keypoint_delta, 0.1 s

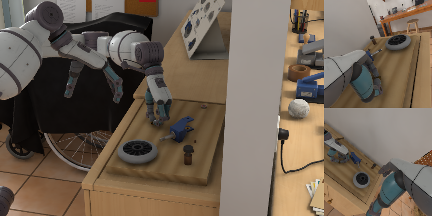R -198 656 1410, 0 100 0, 100 0 -10, 119, tips 21 -14 152, 30 130 154, 6 130 155. L -20 884 1649, -10 99 -13, -55 5 84, 0, tips 24 -44 132, 27 -69 135, 9 -54 82. Camera 916, 0 45 90, 100 0 0

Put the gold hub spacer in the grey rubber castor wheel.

R500500500 L481492486537502533542502525t501497499i500504499m500500498
